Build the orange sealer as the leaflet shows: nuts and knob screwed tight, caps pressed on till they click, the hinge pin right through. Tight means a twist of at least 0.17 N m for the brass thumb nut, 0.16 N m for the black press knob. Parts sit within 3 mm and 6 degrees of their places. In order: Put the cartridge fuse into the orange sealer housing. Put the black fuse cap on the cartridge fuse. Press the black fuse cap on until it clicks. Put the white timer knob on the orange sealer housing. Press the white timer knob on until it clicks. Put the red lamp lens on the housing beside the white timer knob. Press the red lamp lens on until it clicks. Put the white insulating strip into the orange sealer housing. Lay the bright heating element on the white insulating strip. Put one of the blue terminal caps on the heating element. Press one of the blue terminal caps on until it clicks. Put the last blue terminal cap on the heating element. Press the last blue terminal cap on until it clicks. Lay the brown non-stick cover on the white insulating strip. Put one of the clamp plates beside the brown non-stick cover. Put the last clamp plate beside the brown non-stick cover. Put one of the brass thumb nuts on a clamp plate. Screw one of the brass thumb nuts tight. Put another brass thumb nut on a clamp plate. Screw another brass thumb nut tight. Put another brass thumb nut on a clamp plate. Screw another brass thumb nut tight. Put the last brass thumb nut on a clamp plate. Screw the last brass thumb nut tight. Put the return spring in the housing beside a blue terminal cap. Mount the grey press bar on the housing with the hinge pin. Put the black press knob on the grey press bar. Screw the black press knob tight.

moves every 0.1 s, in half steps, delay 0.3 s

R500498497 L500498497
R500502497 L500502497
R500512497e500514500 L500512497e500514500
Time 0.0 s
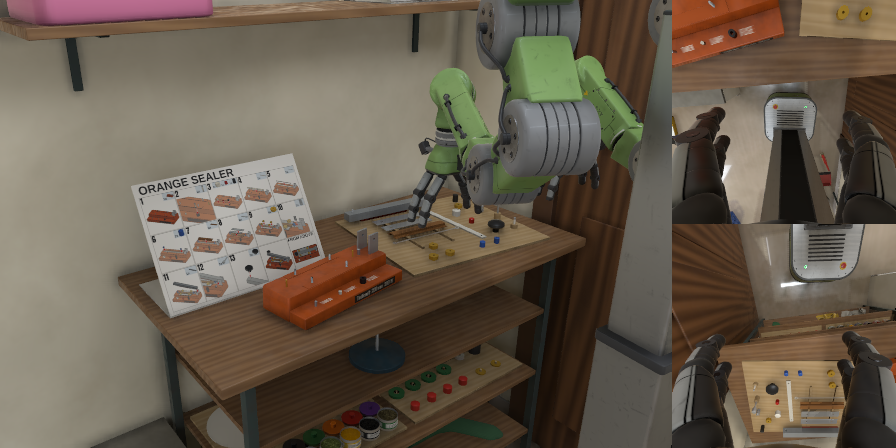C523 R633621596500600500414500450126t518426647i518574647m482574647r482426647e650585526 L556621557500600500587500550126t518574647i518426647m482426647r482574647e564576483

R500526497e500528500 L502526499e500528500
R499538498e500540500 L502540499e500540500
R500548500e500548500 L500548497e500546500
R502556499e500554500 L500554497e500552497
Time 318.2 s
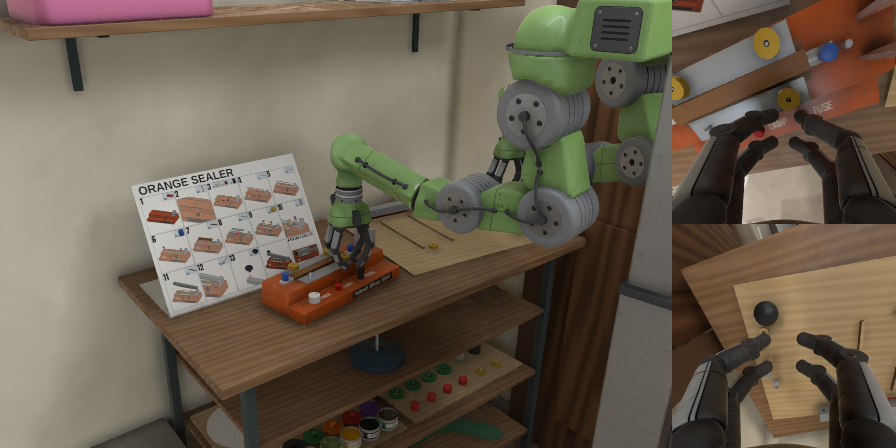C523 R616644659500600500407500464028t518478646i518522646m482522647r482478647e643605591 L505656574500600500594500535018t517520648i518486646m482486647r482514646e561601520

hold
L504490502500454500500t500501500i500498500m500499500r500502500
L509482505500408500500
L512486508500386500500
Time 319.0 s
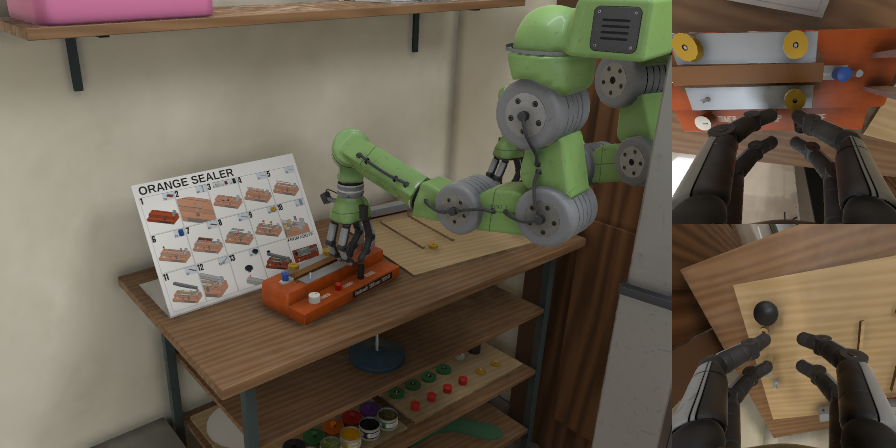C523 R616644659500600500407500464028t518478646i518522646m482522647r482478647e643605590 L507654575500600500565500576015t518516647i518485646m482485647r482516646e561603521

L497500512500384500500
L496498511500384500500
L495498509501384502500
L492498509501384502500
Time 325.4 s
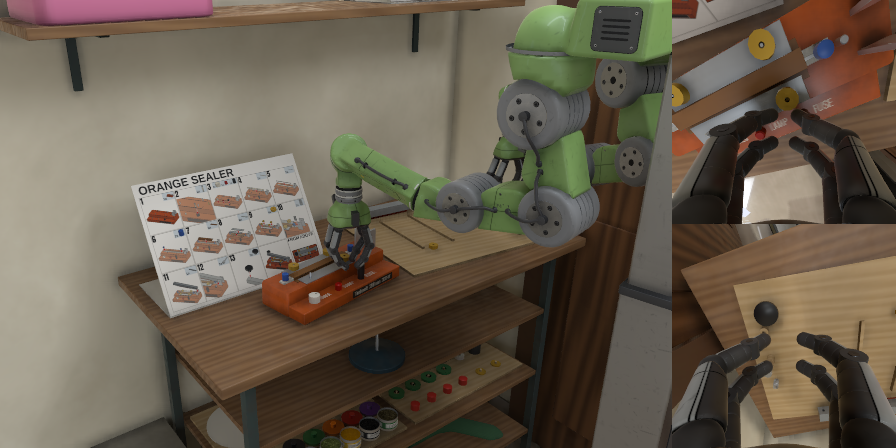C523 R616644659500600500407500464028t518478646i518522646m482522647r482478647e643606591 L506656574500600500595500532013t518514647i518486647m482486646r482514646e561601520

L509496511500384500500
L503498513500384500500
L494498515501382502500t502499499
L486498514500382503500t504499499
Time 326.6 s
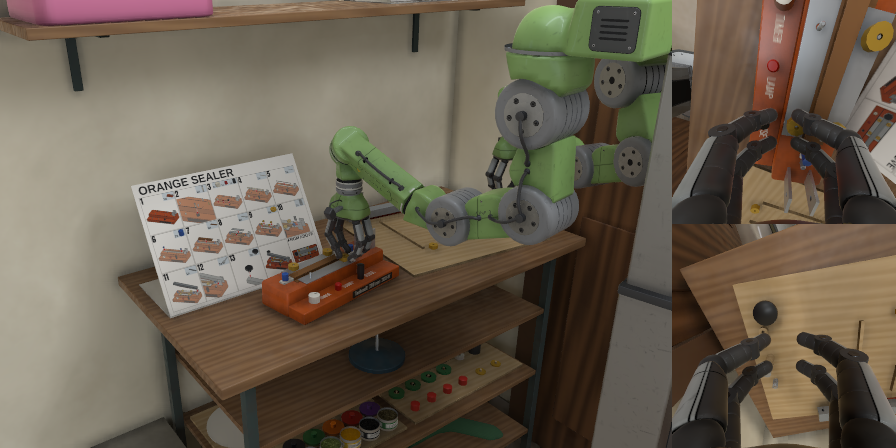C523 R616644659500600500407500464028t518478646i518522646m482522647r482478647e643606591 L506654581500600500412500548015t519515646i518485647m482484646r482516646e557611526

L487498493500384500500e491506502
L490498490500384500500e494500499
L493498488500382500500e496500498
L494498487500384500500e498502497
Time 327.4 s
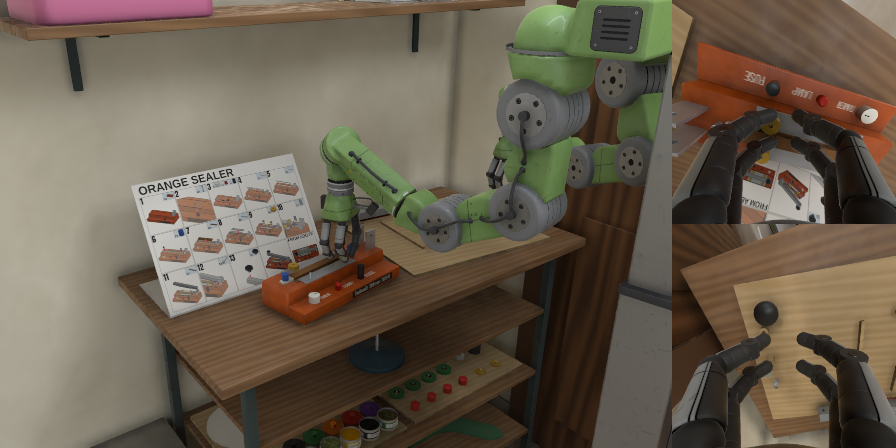C523 R616644659500600500407500464028t518478646i518522646m482522647r482478647e643606591 L501654579500600500461500408015t519516646i518485647m482484646r482516646e554614527

Re498502501 L509500485500384500500e508498491
L510500487500384500500
L513500490500384500500i500499500
L512502493500382500500
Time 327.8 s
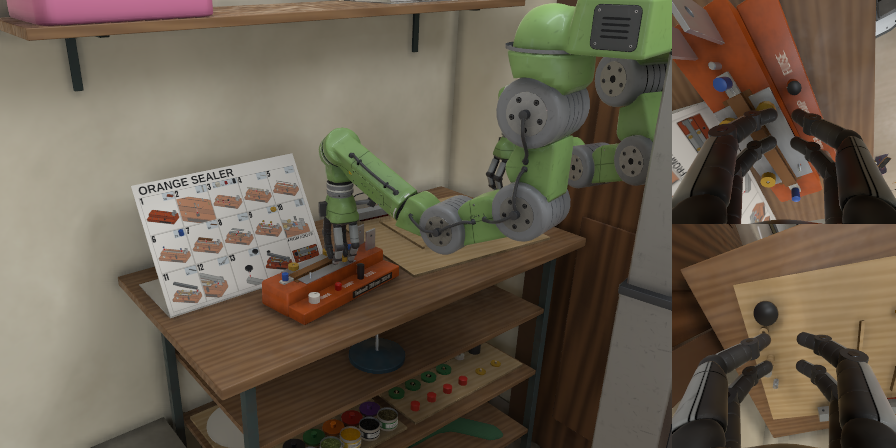C523 R616644659500600500407500464028t518478646i518522646m482522647r482478647e643606591 L501654576500600500542500409015t519516646i518485647m482484646r482516646e555615525

L512504496500408500500
L506502498500454500500
L503500498500488500500
hold
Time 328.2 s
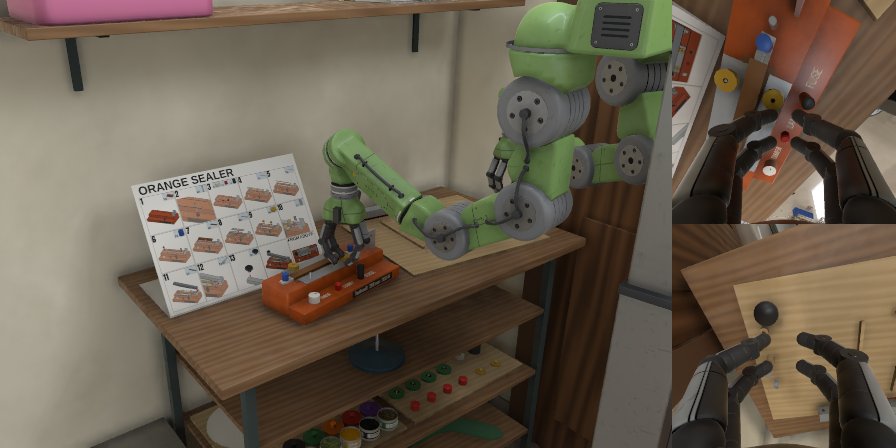C523 R616644659500600500407500464028t518478646i518522646m482522647r482478647e643606591 L503654574500600500596500471014t519516646i518485646m482484646r482516646e556618524

hold
L499506498500512500500t500499499i500502499m500502499r500498499
L497512500500530500500t500495499i500508498m500507498r500493498
L493510501500566500500t500499500i500502500m500501500r500499500
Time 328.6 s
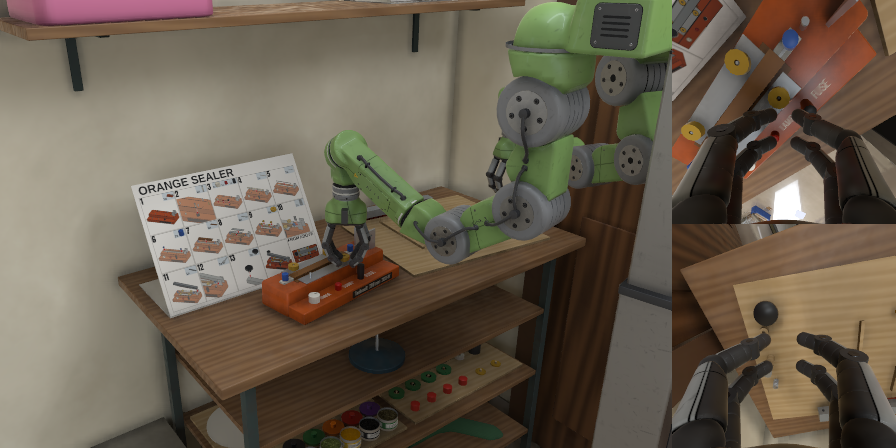C523 R616644659500600500407500464028t518478646i518522646m482522647r482478647e643606591 L504655574500600500600500491015t519516646i518484647m482484646r482516646e557619524

L490502503500600500500t500497499i500505498m500505498r500495498
L492500509500620500500t500494498i500510496m500509497r500491497
L496500514500626500500t500501501i500499501m500498501r500502501
L502502519500626497500i500498502
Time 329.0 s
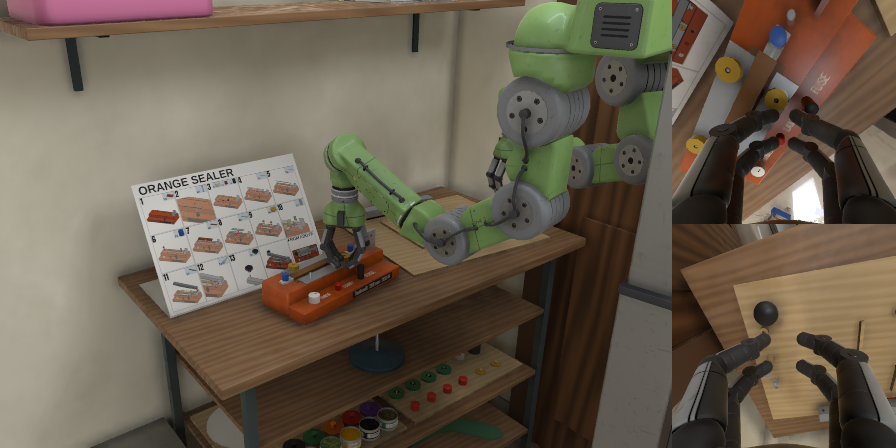C523 R616644659500600500407500464028t518478646i518522646m482522647r482478647e643606591 L503656574499600500595500469009t519512646i518487646m482488645r482512645e556619524

L506500521499626498500i500492504
L508500519500626500500i500489505m500497501
L506502518500626500500i500487505
L507504515500624500500i500486505
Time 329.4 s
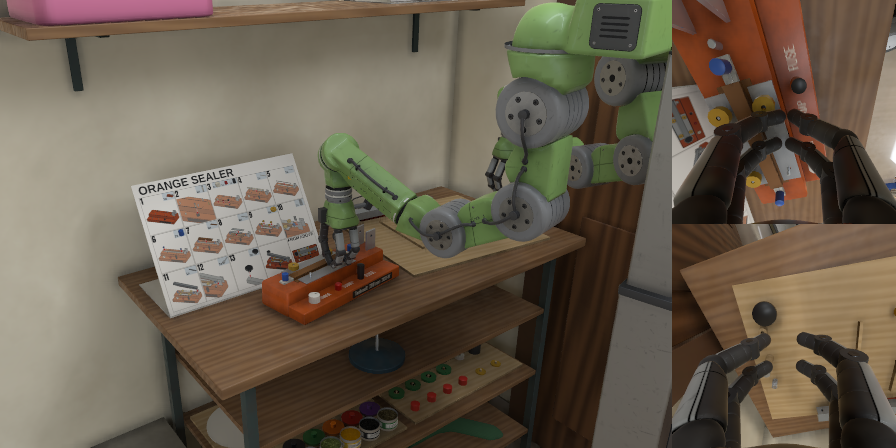C523 R616644658500600500407500464028t518478646i518522646m482522647r482478647e643606591 L500656575500600500538500408002t519512646i518494643m482489645r482511645e555615525

L507502512500624500500i500486504
L513502510500624500500i500488503
L521502507500626500500i500490502
L527504502500626500500m500492503
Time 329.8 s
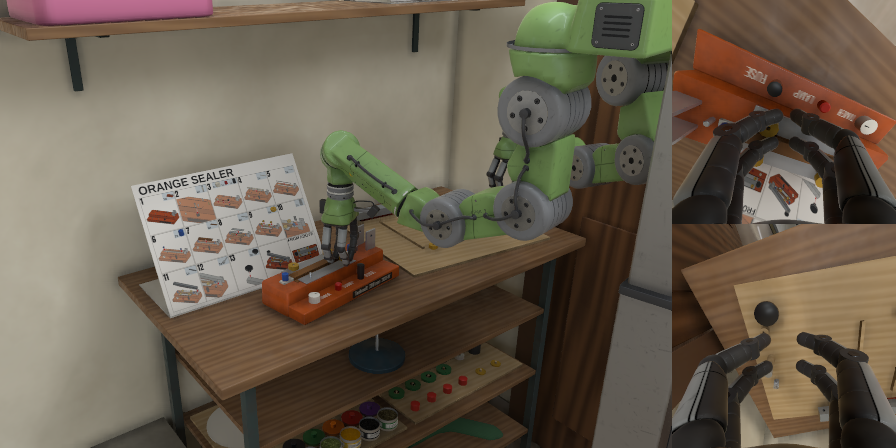C523 R617644659500600500407500464028t518478646i518522646m482522647r482478647e643606591 L501656579500600500452500412008t519514647i518489646m482487646r482514646e554611527

L526502494500624500500i500504499m500490504
L523502490500624500500i500508498m500491503
L517500492499624498500m500498501
L514502492499624498500m500502500r500492498
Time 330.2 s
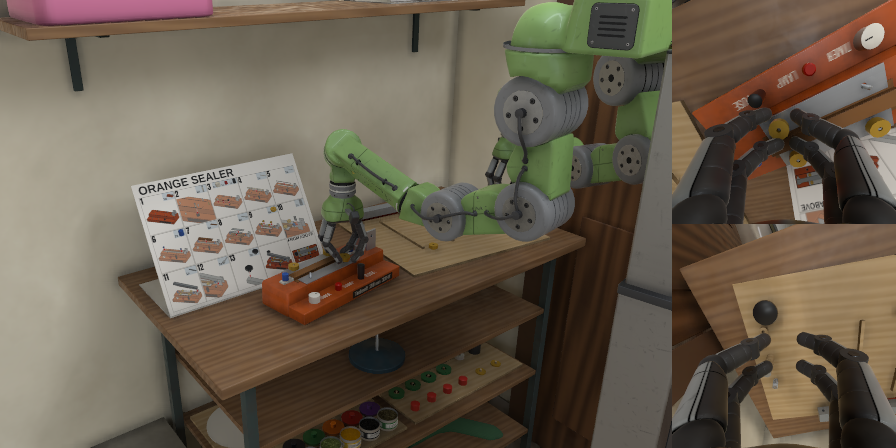C523 R616644659500600499407500464028t518478646i518522646m482522647r482478647e643606591 L503656582500600500402500482020t519514647i518478649m482491645r482514646e556608526

L513502487500624500500m500503499r500489497
L510498484500624500500r500490497
L512498486500622500500r500497500
L511498488500624497500r500501501
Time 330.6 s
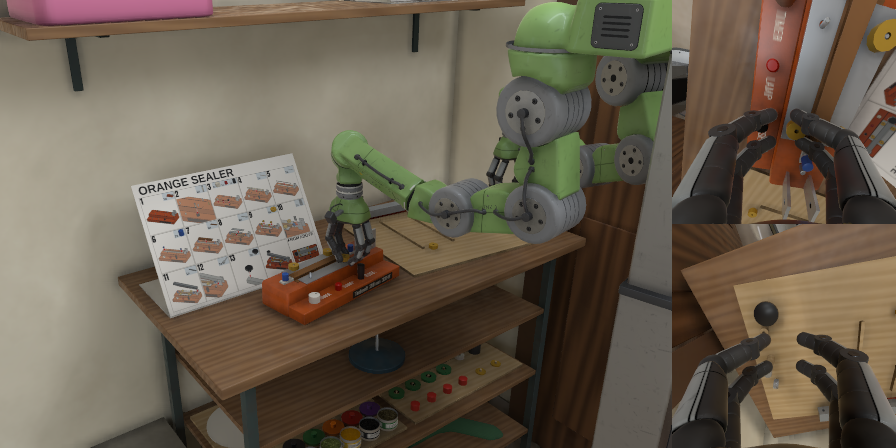C523 R616644658500600500407500464028t518478646i518522646m482522647r482478647e643606591 L506657580500600500424500565013t519514647i518485647m482484647r482520648e559605525

L513498490500624497500
L507498489500626500500t498507503e502490493
L501500492500626500500t497511504r500501500e501496494
L495500494500624500500t498514505e496500498
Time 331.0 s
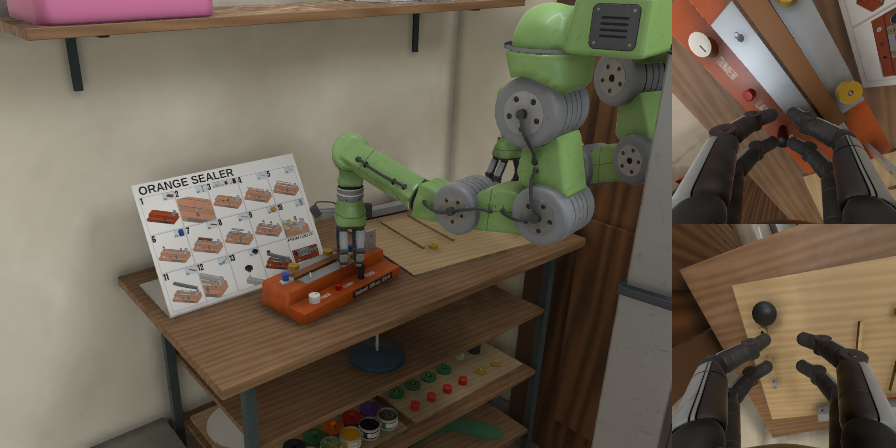C523 R616644658500600500407500464028t518478646i518522646m482522647r482478647e643606591 L506657576500600500501500600007t521508644i518485647m482486646r482512646e561602522

L489500496500616500500t499515505e493498501
L492500496500574500500t500508502
L496498495500530500500t501499500
Lt501495499
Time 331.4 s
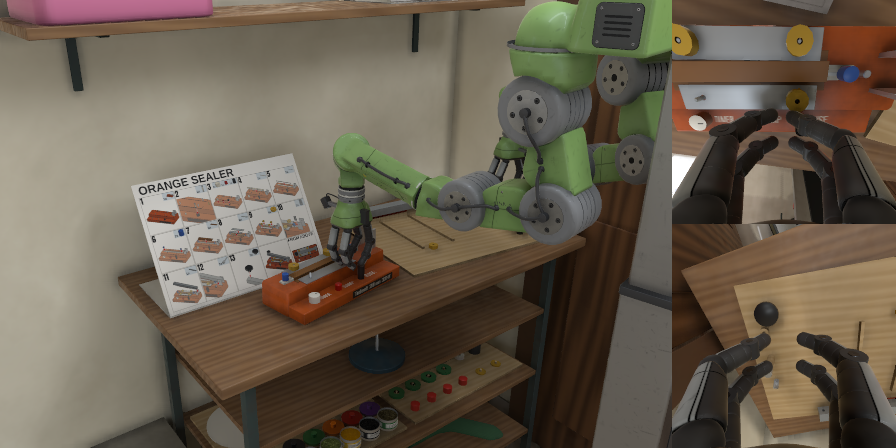C523 R617644658500600500407500464028t518478646i518522646m482522647r482478647e643606591 L507656574500600500579500562012t517513646i518485647m482486646r482514647e561601520

hold
Lt501497499
hold
L504494502500476500500t500501499i500499500m500498500r500502500
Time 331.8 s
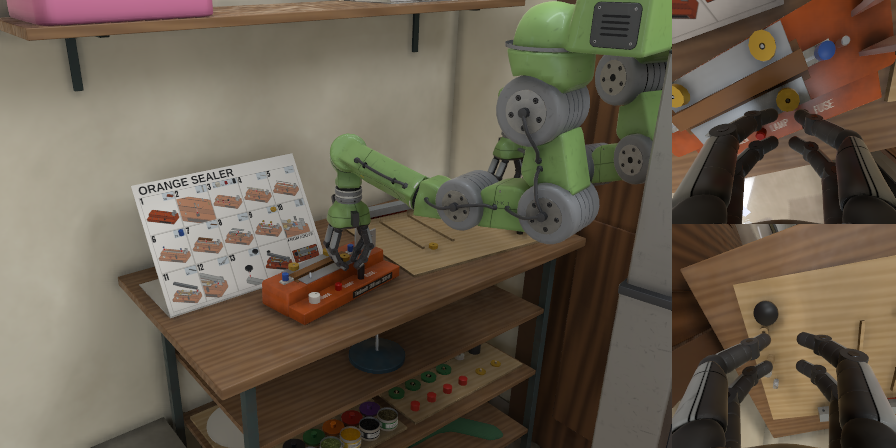C523 R616644659500600500407500464028t518478646i518522646m482522647r482478647e643606591 L505657574500600500595500532016t518517648i518485647m482486646r482514647e561600520

L508486504500430500500
L511484507500396500500t500501500
L512490508500386500500
L507496509500384500500
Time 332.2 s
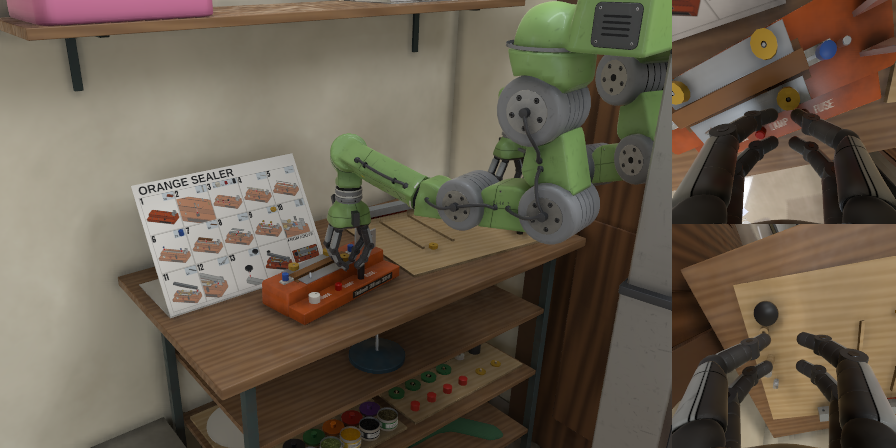C523 R616644659500600500407500464028t518478646i518522646m482522647r482478647e643606591 L506656574500600500592500538014t519515647i518485647m482486646r482514647e561600520

L502498512501384502500
L494498512501382502500t502494498
L489500509498382501500t502490497
L488502504497380500500t502486496
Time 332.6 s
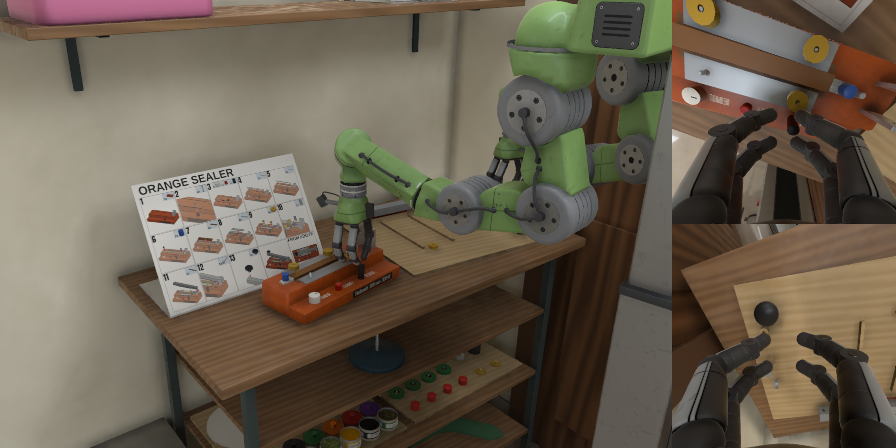C523 R617644658500600500407500464028t518478646i518522646m482522647r482478647e643606591 L509654576501600500539500592020t517520648i518484647m482484646r482516647e561603521

L491504502500382500500t501484496
L494502502500382500500t501484495
L494498505500384500500t500492497
L489498506500384500500t500502501
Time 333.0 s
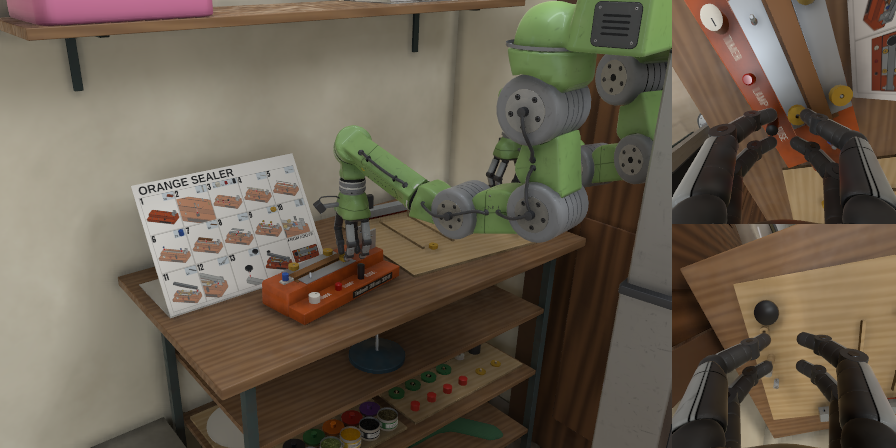C523 R616644659500600499407500464028t518478646i518522646m482522647r482478647e643606591 L507654580500600500458500591024t519524649i518484647m482484647r482516647e559607524

L486500501500382500500t499506502
L483502495499382498500
L485500494500384500500
L485498491500384500500
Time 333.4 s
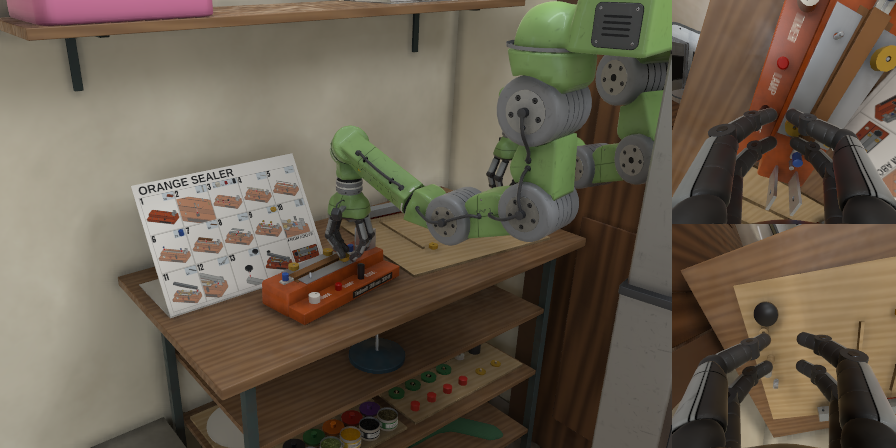C523 R617644658500600500407500464028t518478646i518522646m482522647r482478647e643606591 L506654581500600501404500530009t519509644i518484647m482484647r482515647e557611526

L488498489500384500500
L490498487500384500500e491510502
L493500485500384500500m500505499e496502498
L496500485500384500500e499498496
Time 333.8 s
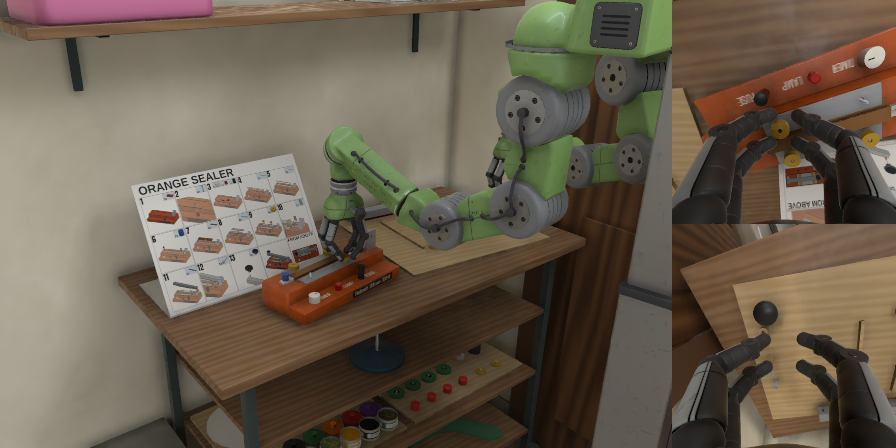C523 R616644659500600500407500464028t518478646i518522646m482522647r482478647e643606591 L502654580500600500414500448015t518515646i518484647m482482647r482516647e554614528

L499498483500384500500m500501500
L500498484500384500500
L503500485500384500500
L507500487500384500500
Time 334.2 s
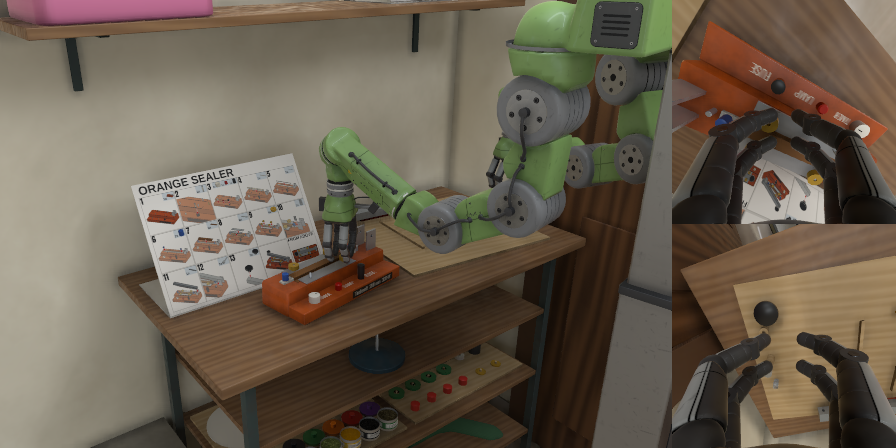C523 R616644659500600500407500464028t518478646i518522646m482522647r482478647e643606591 L501654578500600500481500402013t518515646i518486646m482485647r482516647e554615527

L510500487500384500500
L513502490500384500500i500498500
L514504492500384500500
L511504494499408498500
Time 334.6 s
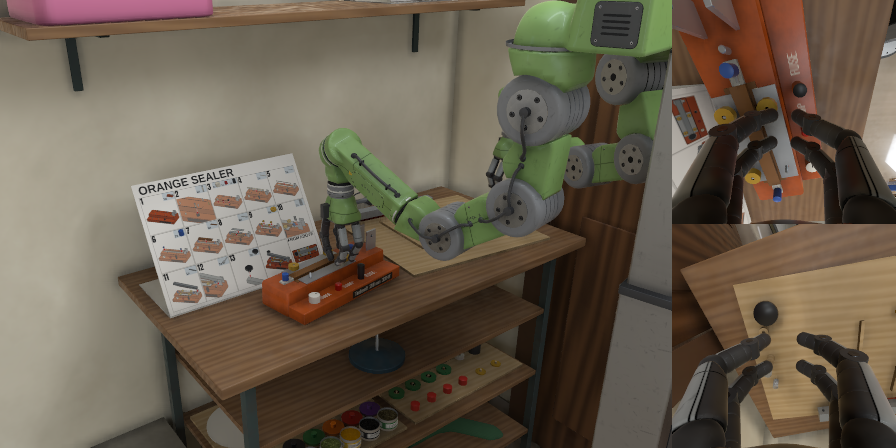C523 R616644659500600500407500464028t518478646i518522646m482522647r482478647e643606591 L501654575500600500560500420014t518515646i518486646m482485647r482516647e554618526

L506502495499452498500i500497501
Li500498501
Li500500501
hold
